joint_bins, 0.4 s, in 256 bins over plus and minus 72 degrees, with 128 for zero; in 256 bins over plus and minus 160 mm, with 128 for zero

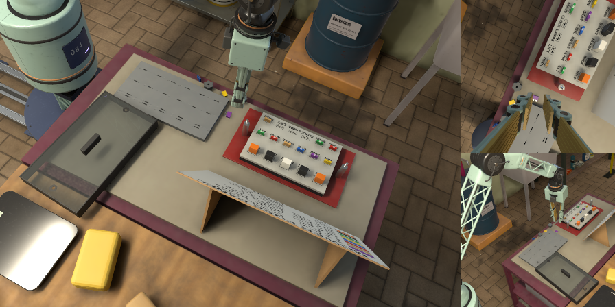R joints 6 34 94 -3 53 158, 814 -100 975, -2 -4 -100, 29 -96 3, 26. Torso joints 26. Base. Camera 1022 -716 1800, -16 47 -87, 89 44 8

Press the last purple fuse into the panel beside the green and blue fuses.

129 130 134 131 118 137 37 128 128 128 128
